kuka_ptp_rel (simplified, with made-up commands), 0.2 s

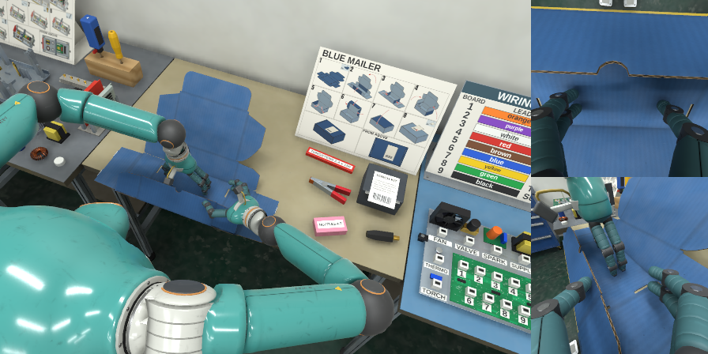R joints 50 70 -73 115 145 -1 6, 436 -96 857, 42 81 -41, 89 -46 0, 79, tips 0 -48 145, 12 48 147, -12 48 147. L joints 86 34 -84 92 75 -74 -12, 463 29 819, 10 -1 -99, 1 100 -1, 108, tips 0 62 146, 12 -64 146, -12 -62 147. Torso joints 474. Base. Camera -74 -380 1734, 57 17 -80, 36 -93 5

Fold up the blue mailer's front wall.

R: PTP_REL {A1 1.76, A2 2.44, A3 -2.68, A4 4.25, A5 0.35, A6 2.86, A7 0.74}
R: GRIP(74.0)
L: GRIP(108.1)
